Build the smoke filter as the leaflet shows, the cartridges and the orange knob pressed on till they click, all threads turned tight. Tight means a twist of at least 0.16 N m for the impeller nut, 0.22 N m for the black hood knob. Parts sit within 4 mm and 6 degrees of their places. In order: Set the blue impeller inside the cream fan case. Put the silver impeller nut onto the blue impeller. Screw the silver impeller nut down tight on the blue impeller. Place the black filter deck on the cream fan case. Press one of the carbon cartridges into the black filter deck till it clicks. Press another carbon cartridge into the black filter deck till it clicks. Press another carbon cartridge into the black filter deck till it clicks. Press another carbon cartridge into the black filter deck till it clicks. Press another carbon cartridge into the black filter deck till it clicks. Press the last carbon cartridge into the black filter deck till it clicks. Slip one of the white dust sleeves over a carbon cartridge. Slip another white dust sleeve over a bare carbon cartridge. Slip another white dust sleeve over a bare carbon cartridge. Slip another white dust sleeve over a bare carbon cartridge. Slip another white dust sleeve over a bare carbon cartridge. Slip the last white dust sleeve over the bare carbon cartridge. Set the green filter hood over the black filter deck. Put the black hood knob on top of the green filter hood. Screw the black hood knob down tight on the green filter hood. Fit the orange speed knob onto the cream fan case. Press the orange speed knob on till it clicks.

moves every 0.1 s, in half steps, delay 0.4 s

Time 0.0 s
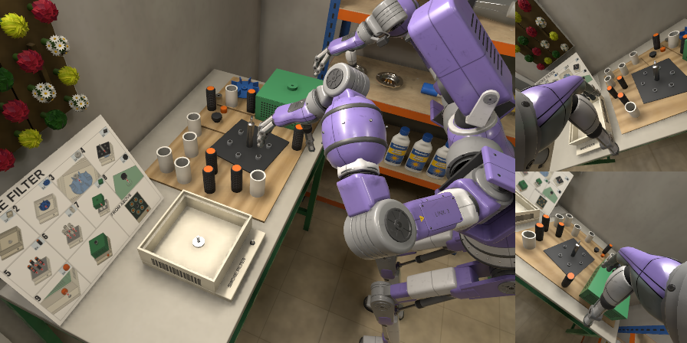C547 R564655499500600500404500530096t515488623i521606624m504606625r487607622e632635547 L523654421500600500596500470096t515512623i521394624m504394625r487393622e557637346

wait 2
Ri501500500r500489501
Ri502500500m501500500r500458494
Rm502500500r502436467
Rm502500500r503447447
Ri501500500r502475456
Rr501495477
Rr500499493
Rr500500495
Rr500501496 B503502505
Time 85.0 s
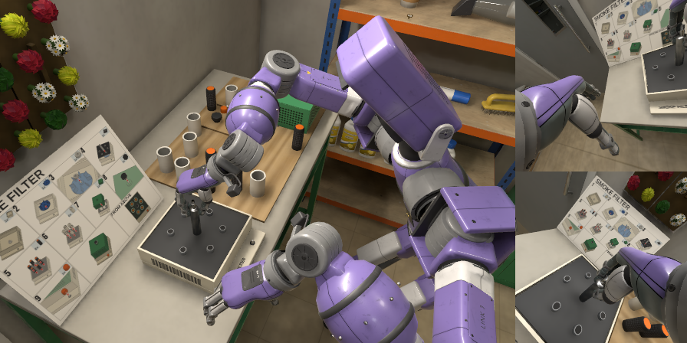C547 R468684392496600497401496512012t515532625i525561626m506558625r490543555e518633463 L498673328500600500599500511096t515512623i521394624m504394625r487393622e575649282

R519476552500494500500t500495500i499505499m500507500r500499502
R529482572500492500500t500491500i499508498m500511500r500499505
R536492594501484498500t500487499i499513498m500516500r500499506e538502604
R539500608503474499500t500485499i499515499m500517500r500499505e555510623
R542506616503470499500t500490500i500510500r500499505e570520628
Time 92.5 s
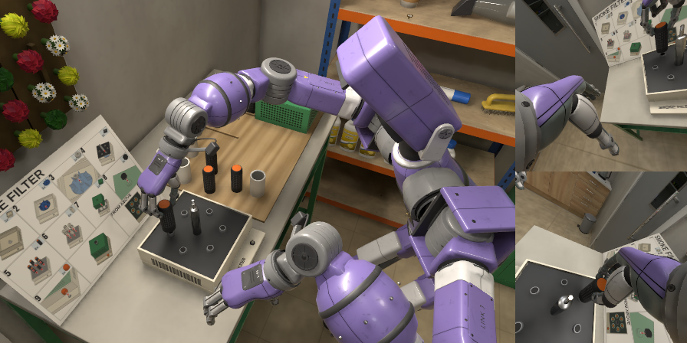C547 R451678390500600501432500426027t515526624i524568625m506568625r490543556e516638463 L498673328500600500599500511096t515512623i521394624m504394625r487393622e575649282

R504510501
R506522502501500498500
R504526501
R500520500
R500516500t501524493i499487496
R500516500
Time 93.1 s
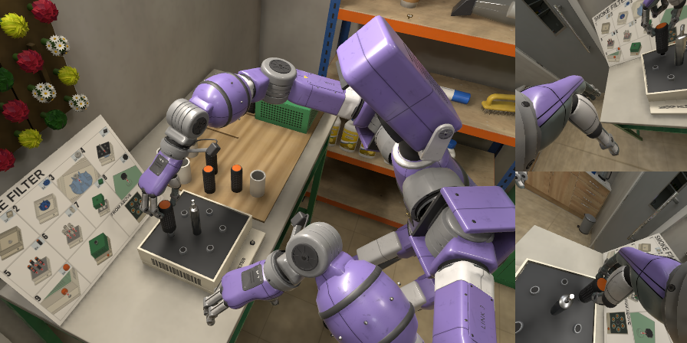C547 R452680390500600500432500426027t515526624i524568625m506568625r490543556e516639464 L498673328500600500599500511096t515512623i521394624m504394625r487393622e575649282

R500518500
R500518500
R500522500
R500526500
R499530502
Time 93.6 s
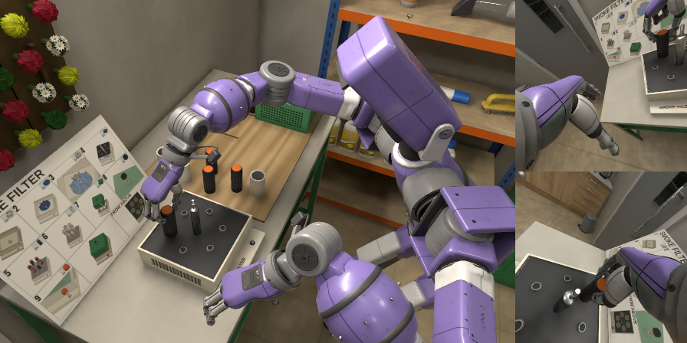C547 R452685390500600500432500426027t515525624i525567625m506567625r490543556e516642464 L498673328500600500599500511096t515512623i521394624m504394625r487393622e575649282

R499532502
Rt503526492i498490497m500489496
R501524503
R501512503e500494500
R502502501
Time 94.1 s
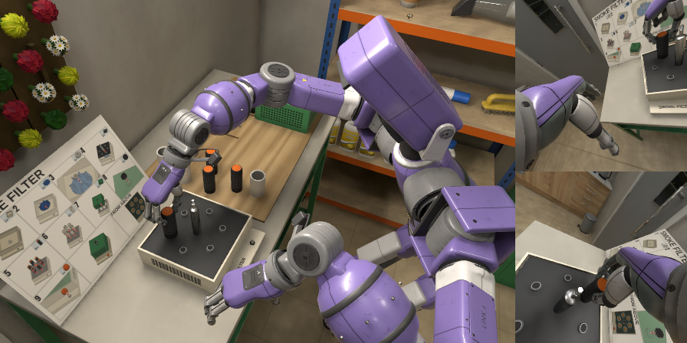C547 R452686390499600500432499426027t514525624i525567625m506567625r490543556e516642465 L499673328500600500599500511096t515512623i521394624m504394625r487393622e575649282

R500500500
hold
hold
R502502501500504500500t502519495i498491498m500490497
R502502501500506500500t501506498i499497499m500496499
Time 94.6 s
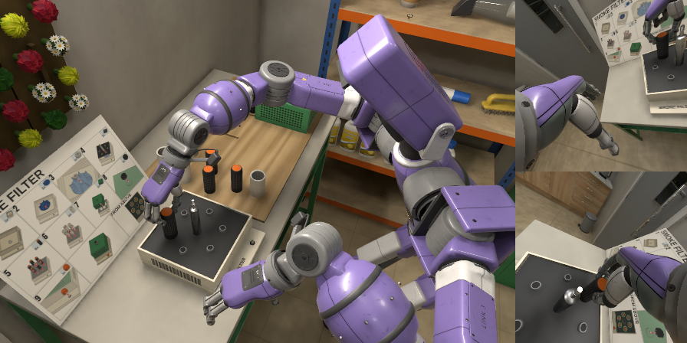C547 R452686390500600500432500426027t514526624i524568625m506568625r490543556e516641464 L498673328500600500599500511096t515512623i521394624m504394625r487393622e575649282

R500502500500506500500t500499500i500501500m500501500
R500498500500506500500t500498500i500501500
R501484503t501498500i500502500m500502500
R503466510500502500500t501498500i500502500m500502500
R507450526500502500500t501494500i500505500m500505500r500499502
R513448545t500489500i499512500m500511499r500499505
